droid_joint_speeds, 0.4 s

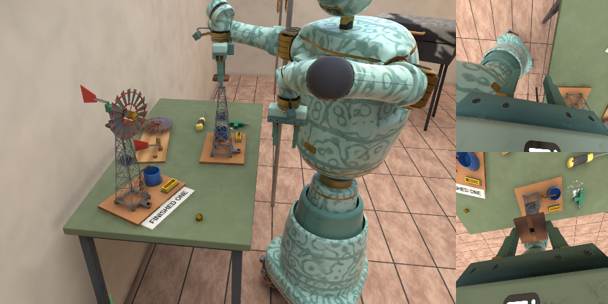R joints 97 71 -61 133 -126 142 43, 337 -296 325, -1 1 -100, -54 -84 0, 55. L joints 114 9 -105 130 118 -85 9, 275 11 191, 1 1 -100, 71 -71 0, 50. Torso joints 298. Base. Camera 895 768 729, -42 -75 -51, -88 48 0

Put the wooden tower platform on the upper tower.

[-0.01, -0.01, 0.00, 0.00, 0.00, 0.00, 0.01, 0.59, 0.00, 0.00, 0.00, 0.00, 0.00, 0.00, 0.00, 0.55, 0.000, 0.000, 0.000, 0.000]
